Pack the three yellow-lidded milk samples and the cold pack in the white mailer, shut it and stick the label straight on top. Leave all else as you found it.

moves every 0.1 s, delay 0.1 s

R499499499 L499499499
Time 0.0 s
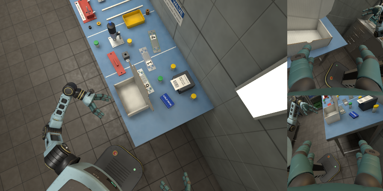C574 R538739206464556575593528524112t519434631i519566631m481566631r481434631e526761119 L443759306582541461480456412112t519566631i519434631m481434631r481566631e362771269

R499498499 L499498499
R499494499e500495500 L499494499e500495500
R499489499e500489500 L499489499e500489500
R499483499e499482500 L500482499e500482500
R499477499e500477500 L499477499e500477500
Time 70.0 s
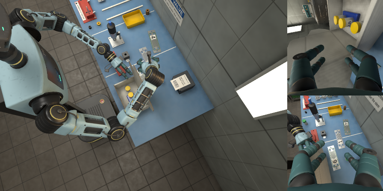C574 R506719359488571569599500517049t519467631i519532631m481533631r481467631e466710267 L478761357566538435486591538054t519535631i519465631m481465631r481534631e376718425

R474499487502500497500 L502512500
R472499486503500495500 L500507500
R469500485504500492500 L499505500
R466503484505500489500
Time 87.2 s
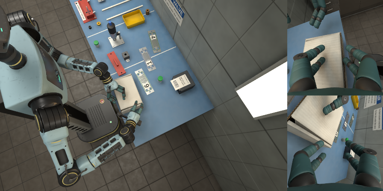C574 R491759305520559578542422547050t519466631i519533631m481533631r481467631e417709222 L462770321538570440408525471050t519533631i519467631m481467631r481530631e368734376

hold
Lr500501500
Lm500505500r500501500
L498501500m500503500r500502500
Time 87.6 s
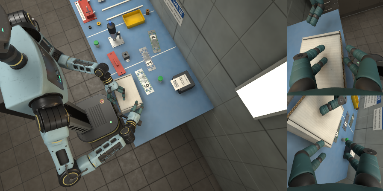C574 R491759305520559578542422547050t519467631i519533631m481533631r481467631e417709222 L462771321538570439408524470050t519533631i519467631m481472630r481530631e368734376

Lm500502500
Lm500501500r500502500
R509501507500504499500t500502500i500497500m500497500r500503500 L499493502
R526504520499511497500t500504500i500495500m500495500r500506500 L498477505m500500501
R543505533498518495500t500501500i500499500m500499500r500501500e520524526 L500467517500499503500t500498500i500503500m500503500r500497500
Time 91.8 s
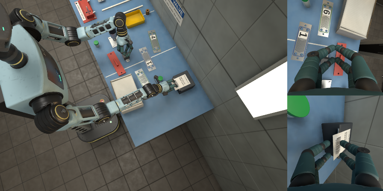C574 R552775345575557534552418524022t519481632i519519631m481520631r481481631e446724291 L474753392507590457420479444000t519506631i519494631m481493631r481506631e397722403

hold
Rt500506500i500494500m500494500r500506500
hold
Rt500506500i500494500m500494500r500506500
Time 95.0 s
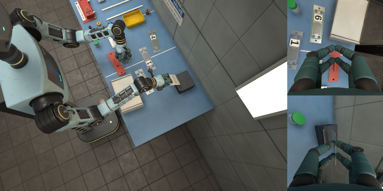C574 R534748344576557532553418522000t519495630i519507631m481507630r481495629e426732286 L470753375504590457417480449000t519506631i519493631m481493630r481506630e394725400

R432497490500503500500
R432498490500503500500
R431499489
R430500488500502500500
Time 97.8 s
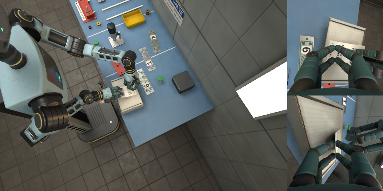C574 R465767330577557528553418520000t519495630i519506630m481506630r481495630e369715264 L485764336503590457416479450000t519506631i519493631m481493630r481506630e411716382

L501519496
L500516499
L499513499
R499500500 L499508500
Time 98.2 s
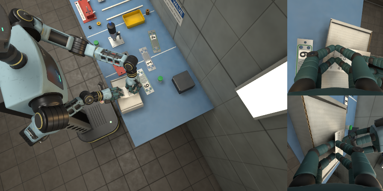C574 R465768330577557528553418520000t519495630i519506630m481506630r481495630e368715264 L486769334503590457416479450000t519506631i519493631m481494630r481507630e412715382

L498507500
hold
Lm500500501
hold
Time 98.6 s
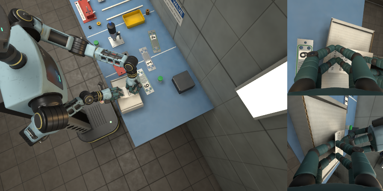C574 R464768330577557528553418520000t519495630i519506630m481506630r481495630e369715264 L487770334504590457416480450000t519506631i519493631m481496628r481508631e412715382

Lm500499501r500496498
R500498500t500503499i500491496m500492496r500505498 L497506500499500500500
R502494501t499500500i500501500m500499500r500499500
R503492501t500498500i500502500m500502500r500498500 L497505500
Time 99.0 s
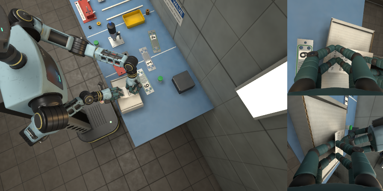C574 R464768330577557528554418520000t519494630i519506630m481506630r481494630e369715264 L487770334504590457416480450000t519506631i519493631m481496627r481508630e412715382

R504490502t500496500i500504500m500504500r500496500
R502491501t500488500i500510500m500511500r500489500
R499494500t500480500i500515500m500516500r500480500
R496497498t500480500r500479500 Lm500498502
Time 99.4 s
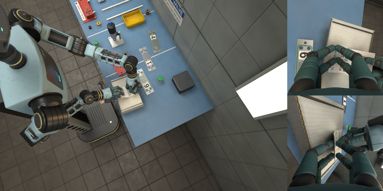C574 R466765331577557528554418520010t518487631i519513631m481513631r481487630e369716264 L487770334504590457416480450000t519506631i519493631m481496627r481508630e412715382

R493498498t500485499m500508500r500483499 Lr500496499
R492499497t500492499i500504500r500489499 Lr500496499
Ri500499500m500499500r500496500 Lm500497502
Rt500506499i500492498m500492498r500510499
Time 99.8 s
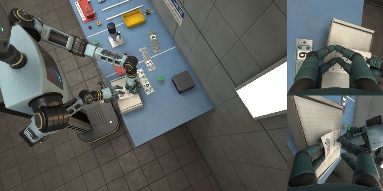C574 R465765331577557529553418520038t518468630i519523631m481523631r481468630e368715264 L486770334503590457416479450000t519506631i519493631m481498627r481511631e412715382

R496500498t500512499i500485496m500486496r500519497
R496499498t500514498i500484495m500485495r500520496
R496500499i500489496
R496499499t500506499i500494499m500493499r500508498 Lm500497502r500493498
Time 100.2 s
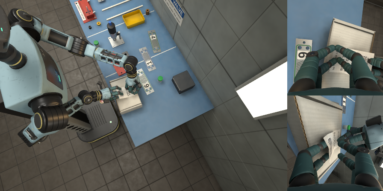C574 R464765330577557529553418520013t518480629i519509627m481510627r481483629e368714264 L486770334503590457416479450000t519506631i519493631m481498627r481511631e412715382

R495499499t500502501i500499502m500499502r500503500
Ri500502503m500502503r500500501
R495499499i500503503m500503503r500499501 Lm500497502
Rr500501500
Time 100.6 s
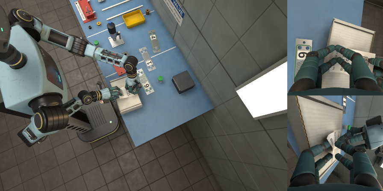C574 R463765330577557529553418520009t518483630i519507628m481508628r481484630e367714264 L486770334503590457416479450000t519506631i519493631m481498627r481511631e412715382

R496500499i500502501m500502501r500501500 Lm500498502r500492498
Ri500502501r500501500
Rt500495501i500513502m500512502r500494501
Rt500493501i500515501m500514501r500491500
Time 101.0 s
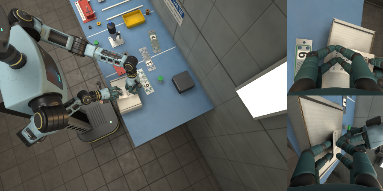C574 R463765330577557529553418520011t518483630i519510630m481510630r481483631e367713263 L486770334503590457416479450000t519506631i519493631m481498628r481511631e412715382

Ri500512501m500512501r500490500
R499500499r500492499
hold
Rr500500499
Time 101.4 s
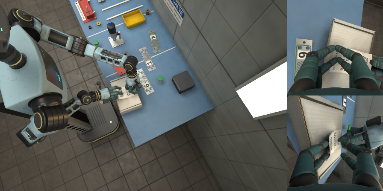C574 R462765330577557529553418520030t518476631i519523631m481523631r481473631e367713263 L486770334503590457416479450000t519506631i519493631m481498628r481511631e412715382

Ri500501500r500503500
Lm500499501r500492497
R500500500
R499500500 Lr500491497
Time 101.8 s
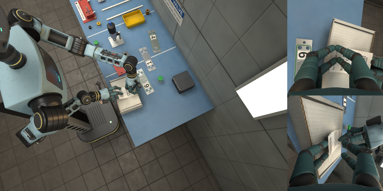C574 R462765330577557528553418520031t518476631i519524631m481524631r481475631e366713263 L486770334503590457416479450000t519506631i519493631m481498628r481511631e412715382

R498500499
hold
hold
R499500500
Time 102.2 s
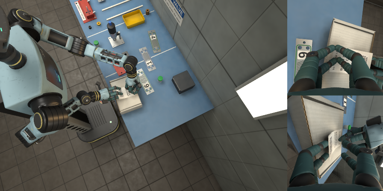C574 R462765329577557528553418520032t518476631i519524631m481524631r481475631e366713263 L486770334503590457416479450000t519506631i519493631m481498628r481511631e412715382

R499500500
R498500500
hold
R499500499
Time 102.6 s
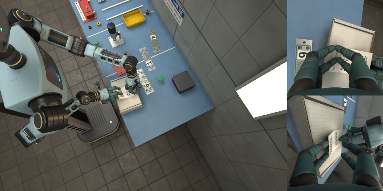C574 R461765329577557529553418520032t518476631i519524631m481524631r481475631e366712263 L486770334503590457416479450000t519506631i519493631m481498628r481511631e412715382

hold
Lm500500501
R500500500
Lr500490497
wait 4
R501501501
hold
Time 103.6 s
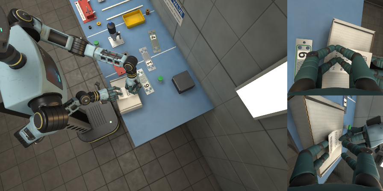C574 R461764329577557528553418520032t518476631i519524631m481524631r481475631e365712263 L486770334503590457416479450000t519506631i519493631m481498628r481511632e412715382

hold
hold
R494500498
R487500494
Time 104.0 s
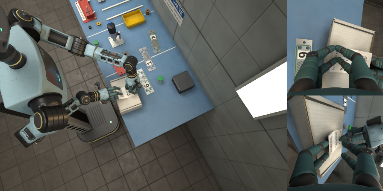C574 R461765329577557528553418520032t518476631i519524631m481524631r481475631e365712263 L486770334503590457416479450000t519506631i519493631m481498628r481511632e412715382

R483496489
R485492482t500496500i500503500m500504500r500497500 L500504500
R492490466500498500500 L499496499501501498500
R498491451500497500500t500494500i500506500m500506500r500495500 L498489498502501496500
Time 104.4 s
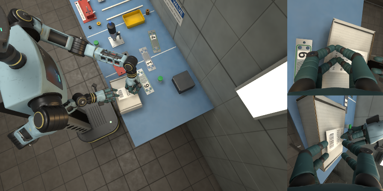C574 R456763324577557529554418520036t518473631i519526631m481526631r481474631e361706259 L486770334503590457416479450000t519506631i519493631m481498628r481510631e412715382

R502492444500495500500i500505500m500505500r500495500 L492487496503501493500m500500501
R502494445500495500500e527476428 L484489493503501491500m500502500
R501495449500495500500t500496500i500504500m500504500r500496500e562477407 L475495491503500490500
R501496453e597474399 L469499489504500488500
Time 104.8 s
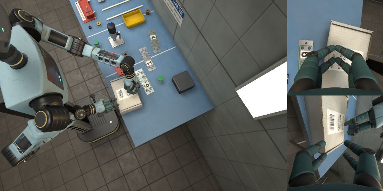C574 R456761306574558533553418523045t518469631i519531631m481531631r481469631e368698236 L483767333511591460414489451000t519506631i519493631m481494631r481507631e406720384

R503496460500497499500e614470412 L468503488504500488500
R504496473e589476446 L476509491r500495498
R503497486e552486475 L486514495
hold
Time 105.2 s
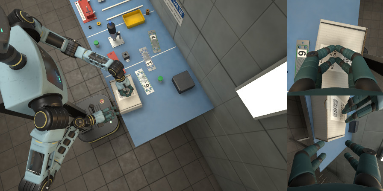C574 R457760296573557536552418524049t518467631i519532631m481533631r481468631e397690213 L475769329520591463413499450000t519506631i519493631m481494631r481507631e396726386

L497505501500500499500
L497497501m500503499
L495491500
L485491495
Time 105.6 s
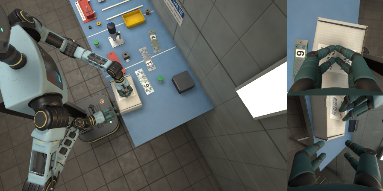C574 R456760296574557535552418524049t518467631i519532631m481533631r481468631e398690213 L474769329521591463413500450000t519506631i519493631m481494631r481507631e396726386

L477495492
L477504493
L485510495
L493510498r500496498
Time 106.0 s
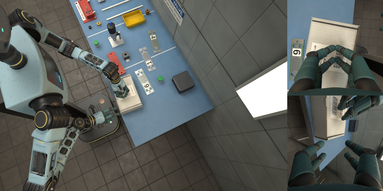C574 R456760295574557535552418524049t518467631i519532631m481533631r481468631e398690213 L468769327521591463413500450000t519506631i519493631m481494631r481507631e391728387

L498505500
L499496501
L498491500
L492490498
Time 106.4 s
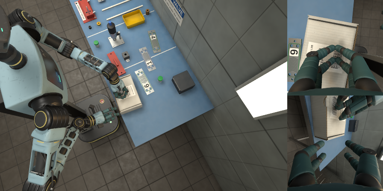C574 R457760295574557535552418524049t518467631i519532631m481533631r481468631e398690213 L468769327521591463413500450000t519506631i519493631m481494631r481507631e391729387

L487494496
L487504496
L491510497
L495510499
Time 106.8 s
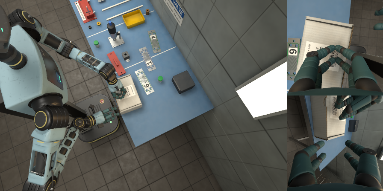C574 R456760295574557535552418524049t518467631i519532631m481533631r481468631e398690213 L464769326521591463413500450000t519506631i519493631m481494631r481507631e389729387

Lm500503499
hold
L499502501
Lm500502499
hold
Lr500496498
Lm500502499
L499502501
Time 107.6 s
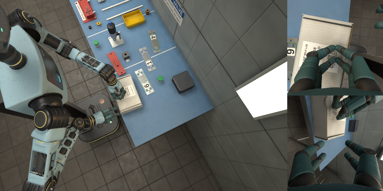C574 R456760295574557535552418524049t518467631i519532631m481533631r481468631e398690213 L464770326521591463413500450000t519506631i519493631m481494630r481507630e388730387

hold
R498499502
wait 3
L499499502
L497485505t500499499i500503499m500501500r500498499
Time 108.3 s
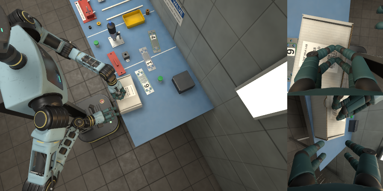C574 R456760296574557535552418524049t518467631i519532631m481533631r481468631e398690213 L464770326521591463413500450000t519506631i519493631m481494630r481507630e388730387

L494469511500498500500t500504500i500497500m500496501r500503500e500499510
L486463525500496500500t500512500i500488500m500488501r500511500
L477468540500493500500t500509501i500490501m500491501r500509501
L470475552500492500500t500517500i500482500m500483500r500517500
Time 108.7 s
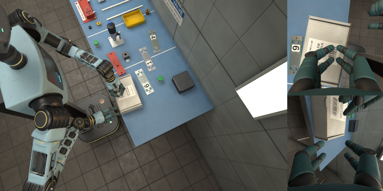C574 R456760296574557535552418524049t518467631i519532631m481533631r481468631e398690213 L461761332523591464415500447014t519515631i519486631m481486631r481514631e386730392

L467479557500491500500t500506500i500493500m500493500r500507500
L467481559500490501500t500515500i500485500m500484500r500516500
L469483556500491501500t500511500i500488500m500487500r500513500
L477487540500493501500m500490500r500510500
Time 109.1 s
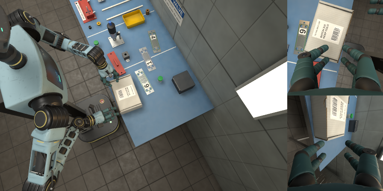C574 R456760296574557535552418524049t518467631i519532631m481533631r481468631e398690213 L451754350526590466421500439043t519530631i519471631m481471632r481529631e373730403

L487493523i500495500
hold
L498500503501500500500t500499500
Lt500499500
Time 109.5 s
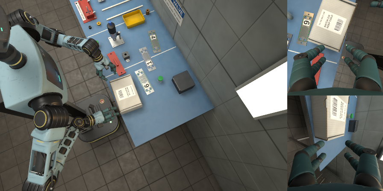C574 R456760296574557535552418524049t518467631i519532631m481533631r481468631e398690213 L448752356527590467423500436051t519534631i519467631m481467631r481533631e369729406

L499500500
hold
hold
hold
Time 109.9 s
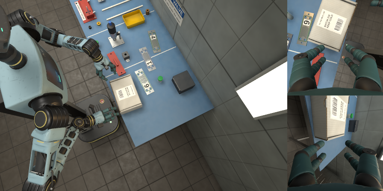C574 R456760296574557535552418524049t518467631i519532631m481533631r481468631e398690213 L448752356527591467423500436050t519533631i519467631m481467631r481533631e369729406

hold
hold
hold
hold
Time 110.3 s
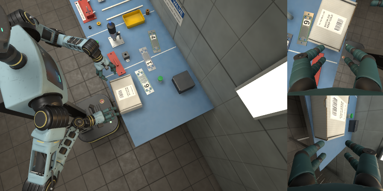C574 R456760296574557535552418524049t518467631i519532631m481533631r481468631e398690213 L448752356527591468423500436050t519533631i519467631m481467631r481533631e369729406

done
